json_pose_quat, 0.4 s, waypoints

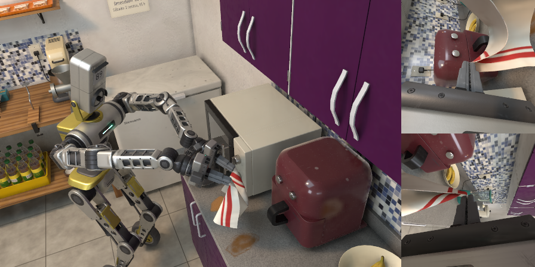R 800 -222 351, 94 13 -30, 30 4 95, 2. L 744 -51 248, 93 -18 -32, -31 6 -95, 1. Camera 1153 -992 1163, -39 71 -59, 90 42 -10
{"right": {"position": [0.800, -0.222, 0.351], "rotation": [0.390, 0.530, 0.609, 0.443], "gripper": 0.002}, "left": {"position": [0.744, -0.051, 0.248], "rotation": [0.372, -0.517, 0.626, -0.451], "gripper": 0.001}}

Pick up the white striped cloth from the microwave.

{"right": {"position": [0.801, -0.264, 0.255], "rotation": [0.366, 0.554, 0.623, 0.413], "gripper": 0.000}, "left": {"position": [0.702, -0.110, 0.102], "rotation": [0.341, -0.546, 0.648, -0.408], "gripper": 0.000}}
